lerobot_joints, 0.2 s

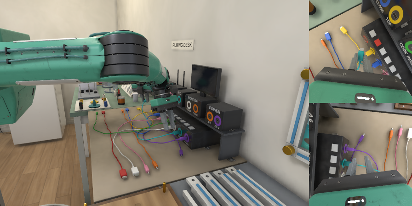R joints 95 27 -107 87 -100 89 -46, 664 -180 89, 11 -32 -94, -95 -31 -1, 26. L joints 97 26 -107 92 -107 87 -62, 669 158 110, 27 32 -91, 76 -64 0, 17. Torso joints 612. Camera 360 -805 400, 34 89 -29, 94 -35 1
{"right_j1.pos": 95.0, "right_j2.pos": 26.6, "right_j3.pos": -106.8, "right_j4.pos": 87.2, "right_j5.pos": -99.8, "right_j6.pos": 88.6, "right_j7.pos": -46.4, "right_grip.pos": 23, "left_j1.pos": 96.8, "left_j2.pos": 26.0, "left_j3.pos": -106.8, "left_j4.pos": 92.3, "left_j5.pos": -107.1, "left_j6.pos": 87.0, "left_j7.pos": -61.9, "left_grip.pos": 15, "t1.pos": 612.0}

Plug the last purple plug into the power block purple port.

{"right_j1.pos": 94.5, "right_j2.pos": 27.7, "right_j3.pos": -107.5, "right_j4.pos": 85.1, "right_j5.pos": -97.7, "right_j6.pos": 89.1, "right_j7.pos": -40.8, "right_grip.pos": 23, "left_j1.pos": 97.3, "left_j2.pos": 23.2, "left_j3.pos": -106.0, "left_j4.pos": 90.8, "left_j5.pos": -107.3, "left_j6.pos": 84.8, "left_j7.pos": -69.3, "left_grip.pos": 0, "t1.pos": 613.8}
